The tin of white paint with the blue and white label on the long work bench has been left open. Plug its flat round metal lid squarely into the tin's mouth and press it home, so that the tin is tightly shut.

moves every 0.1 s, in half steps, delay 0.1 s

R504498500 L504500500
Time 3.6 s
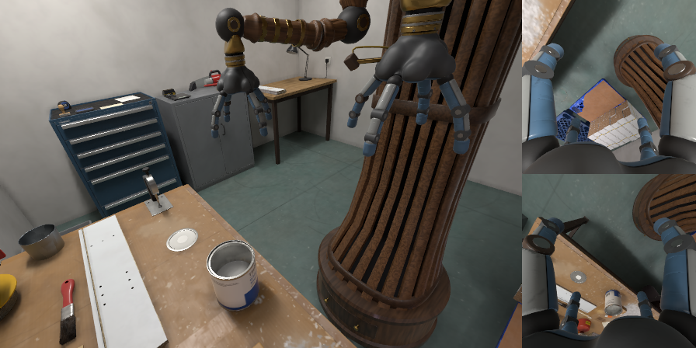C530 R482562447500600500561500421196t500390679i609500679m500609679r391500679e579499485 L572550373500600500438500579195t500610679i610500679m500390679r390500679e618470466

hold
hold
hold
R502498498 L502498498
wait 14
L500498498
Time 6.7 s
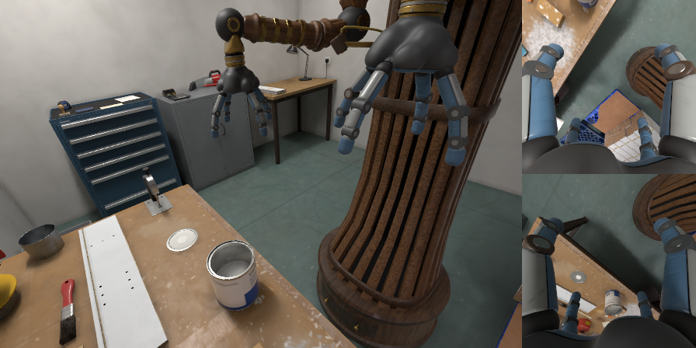C530 R482562447500600500561500421196t500390679i609500679m500609679r391500679e579499485 L555543354487599494448498586195t500610679i610500679m500390679r390500679e619484445

L474480458495512508500e512532437
L475482460495514508500e514530435
L479484462497516506500e516528433
L483484466497516506500e518526429
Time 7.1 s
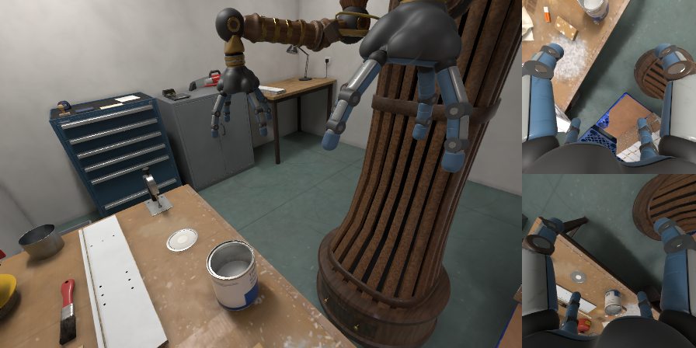C530 R482562447500600500561500421196t500390679i609500679m500609679r391500679e579499485 L549539346483598493456499590195t500610679i610500679m500390679r390500679e622489435

L487486469498516504500e524526430
L490490471498516502500e524524430
L496494474498518502500e526520430
L502496478498518500500e530516432
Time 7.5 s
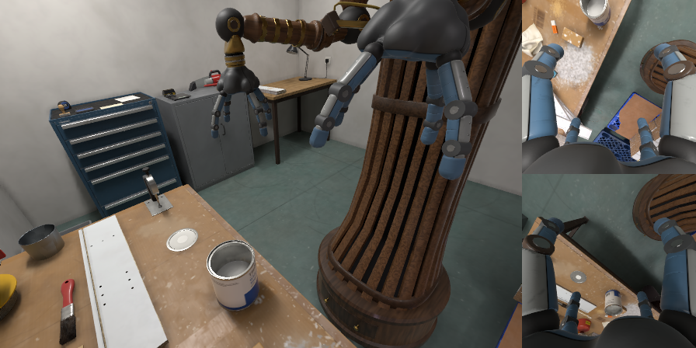C530 R482562447500600500561500421196t500390679i609500679m500609679r391500679e579499485 L545537339481598493468501595195t500610679i610500679m500390679r390500679e627495419

L506500480498516498500e530514432
L512504483500516496500e532512433
L517506487503516494500e532510434
L521508488503516494500e534506437
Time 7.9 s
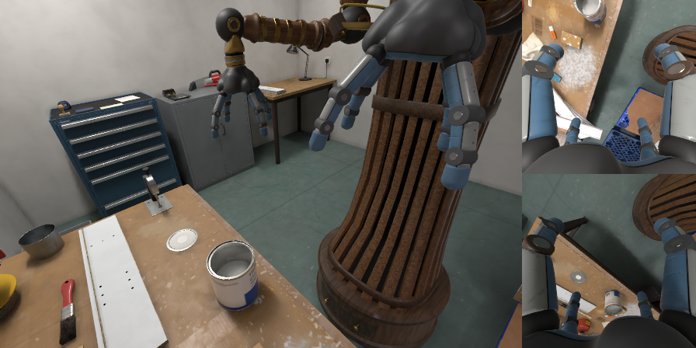C530 R482562447500600500561500421196t500390679i609500679m500609679r391500679e579499485 L547537334483598494480502598195t500610679i610500679m500390679r390500679e634498405

L525510490501516492500e535504441
L529510492501514492500e535502445
L533512495503512492500e534500453
L534514497503512492500e530498458
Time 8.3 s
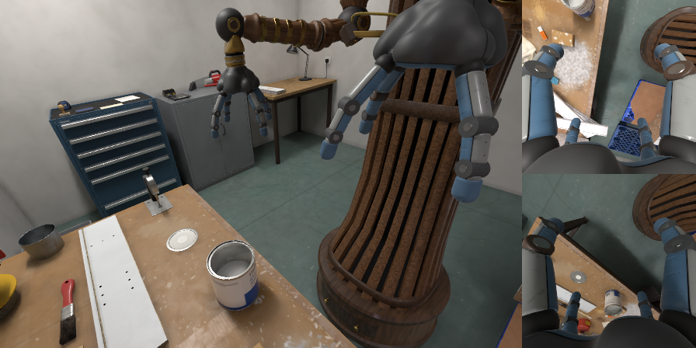C530 R482562447500600500561500421196t500390679i609500679m500609679r391500679e579499485 L551540332489599496492503600195t500610679i610500679m500390679r390500679e641499392

L535514495503510492500e527498462
L532512497503508492500e523498468
L530510501503508492500e518496473
L528510498503508492500e516496477
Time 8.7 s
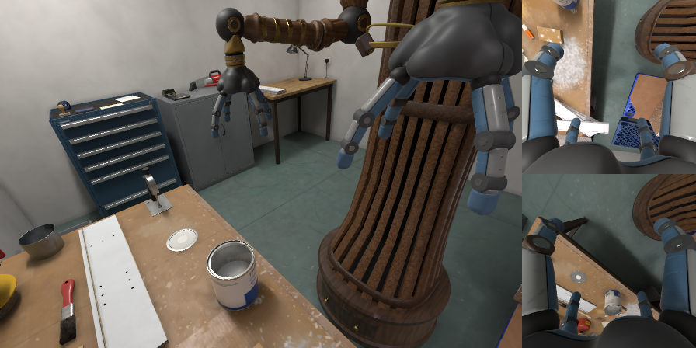C530 R482562447500600500561500421196t500390679i609500679m500609679r391500679e579499485 L558543331495600499499501600195t500610679i610500679m500390679r390500679e649499383

L524508500503506494500e512496481
L520506502503504494500e509498485
L516504501
L512502501500502498500
